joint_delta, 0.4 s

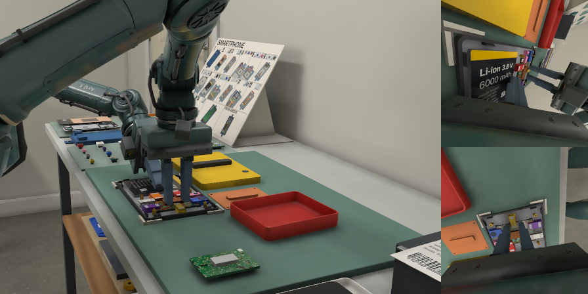R joints 121 8 -120 100 -60 63 -14, 401 4 40, 0 0 -100, -100 0 0, 19. L joints 83 63 -96 116 -50 40 -153, 398 93 35, 2 -84 -54, -2 -54 84, 0. Torso joints 246. Base. Camera 118 -780 341, 41 88 -25, 91 -42 2

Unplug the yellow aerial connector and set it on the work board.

R493496497496496496500500 L498489478496473501517500 T499 B500500500
